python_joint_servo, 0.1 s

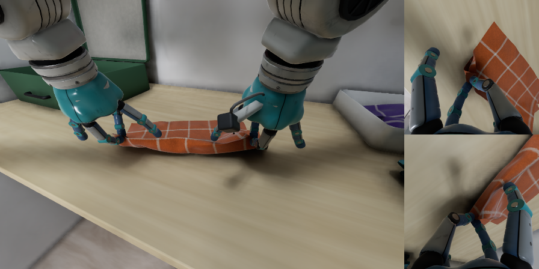R joints 100 35 -103 119 -111 66 -66, 395 -77 850, 31 1 -95, 95 -6 30, 0, tips 0 -2 121, 75 0 122, 0 6 121, -83 0 119. L joints 67 57 -73 130 -122 84 94, 397 191 849, 31 0 -95, 95 10 31, 0, tips 0 4 124, 75 0 121, 0 -8 123, -76 0 122. Torso joints 403. Base. Head 4 34. Camera 166 7 1014, 83 6 -56, 7 -100 0
right.servo_j([1.741, 0.619, -1.789, 2.083, -1.945, 1.145, -1.148])
right.gripper.move(0.000)
right.move_thumb(0.000, -0.002, 0.121)
right.move_index(0.075, 0.000, 0.122)
right.move_middle(0.000, 0.006, 0.121)
right.move_ring(-0.083, 0.000, 0.119)
left.servo_j([1.167, 0.989, -1.281, 2.270, -2.131, 1.467, 1.647])
left.gripper.move(0.000)
left.move_thumb(0.000, 0.004, 0.124)
left.move_index(0.075, 0.000, 0.121)
left.move_middle(0.000, -0.008, 0.123)
left.move_ring(-0.076, 0.000, 0.122)
torso.move(0.403)
base.move(0.000, 0.000, 0.000)
head.move(0.071, 0.593)

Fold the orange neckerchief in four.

right.servo_j([1.718, 0.587, -1.813, 2.104, -1.998, 1.155, -1.117])
right.move_thumb(0.000, 0.020, 0.103)
right.move_middle(0.000, -0.026, 0.091)
right.move_ring(-0.085, 0.000, 0.117)
left.servo_j([1.136, 0.976, -1.316, 2.296, -2.188, 1.469, 1.649])
left.move_thumb(0.000, -0.026, 0.100)
left.move_index(0.075, 0.000, 0.122)
left.move_middle(0.000, 0.030, 0.088)
